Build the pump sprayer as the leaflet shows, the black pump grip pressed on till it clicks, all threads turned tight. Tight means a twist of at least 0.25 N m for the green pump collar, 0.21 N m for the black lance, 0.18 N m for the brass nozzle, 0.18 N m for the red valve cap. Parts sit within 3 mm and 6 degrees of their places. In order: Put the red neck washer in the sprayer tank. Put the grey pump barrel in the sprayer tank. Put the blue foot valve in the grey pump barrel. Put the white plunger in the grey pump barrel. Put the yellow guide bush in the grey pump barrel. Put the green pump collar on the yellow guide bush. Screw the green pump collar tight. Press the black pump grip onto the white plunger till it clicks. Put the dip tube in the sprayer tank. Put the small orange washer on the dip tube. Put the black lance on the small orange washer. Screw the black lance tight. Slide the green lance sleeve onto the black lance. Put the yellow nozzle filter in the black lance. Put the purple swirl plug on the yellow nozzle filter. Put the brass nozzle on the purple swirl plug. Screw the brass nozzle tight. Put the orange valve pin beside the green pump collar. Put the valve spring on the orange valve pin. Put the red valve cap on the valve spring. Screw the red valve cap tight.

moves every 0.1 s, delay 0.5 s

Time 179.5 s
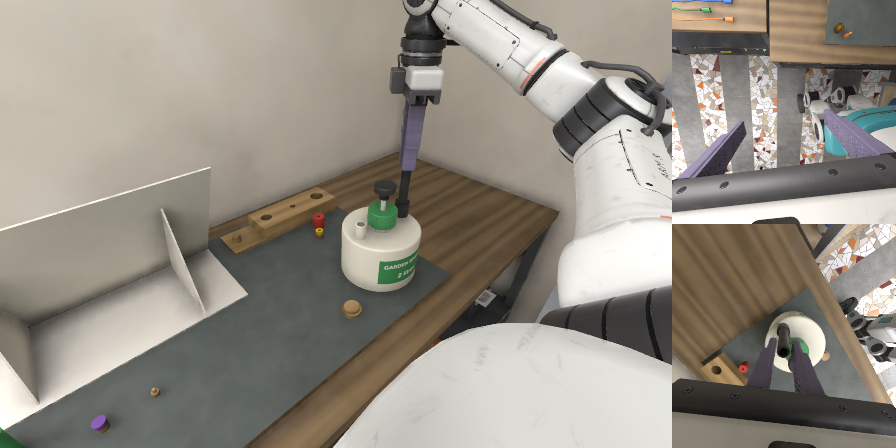C535 R534566393500600499498499400025e576530340 L416536186500600500562500578128e433500120 E449535

R451508477500482500500e486492504
R449510476500481500519e484492504
R449511475500480500500e481491505
R448512474499480501500e478491505
R449512473499480501500e476491504
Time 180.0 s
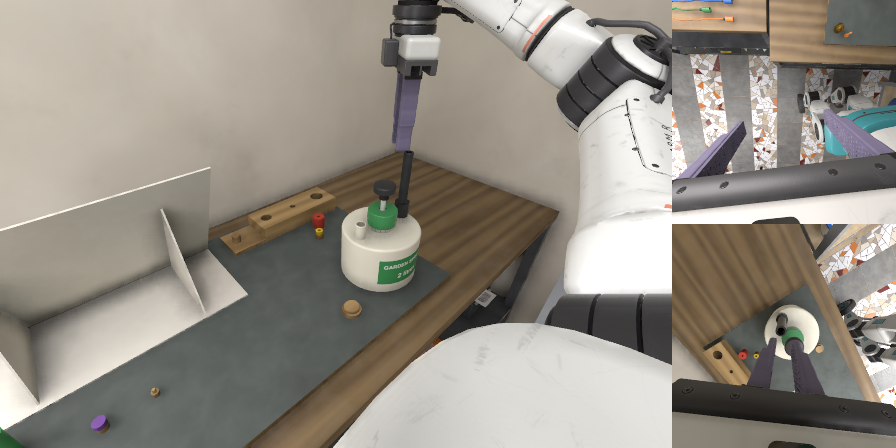C535 R527557390500600500508500400025e573520339 L415536186500600500562500578128e433501120 E449535

R449512472500480501500e474491503
R450512471500480501500
R451512470500480501500
R452512469499480501500
R452511469499480501500e465492499
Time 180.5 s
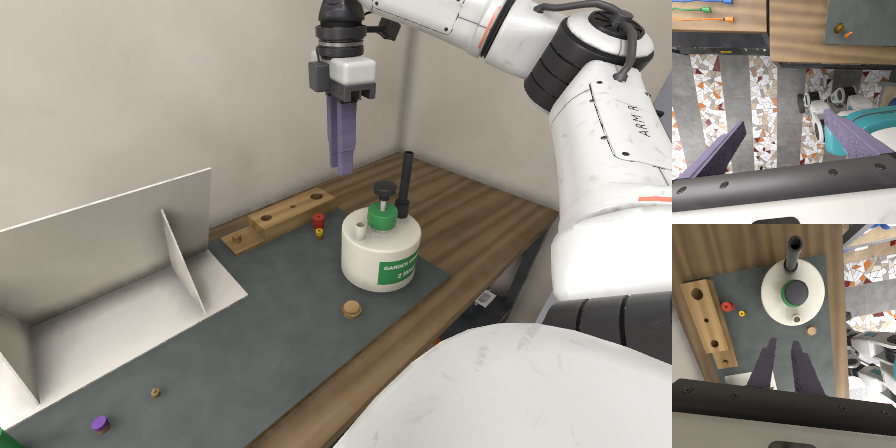C535 R499563376501600500543499410033e564516341 L415537186500600500562500578128e433501120 E449535

R452511468500480501500
R453512468500480501500
R454512467499480501500
R455512466500480501500e459499492
R455511465500480501500e458499489
